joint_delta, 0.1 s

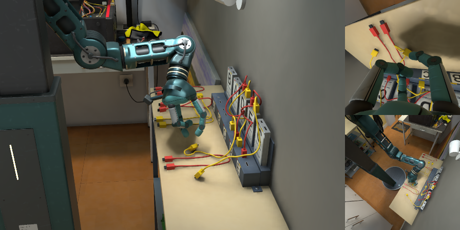R joints 86 26 68 -48 -113 -44, -18 -443 61, -34 -22 -91, 69 -71 -9, 27, tips 0 15 120, 22 13 153, -22 13 152. Torso joints 720. Base. Camera -1047 -286 688, 87 -9 -48, -11 -99 0

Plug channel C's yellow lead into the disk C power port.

R499443628503508473501t500500500i501500500m500500499 B500500500
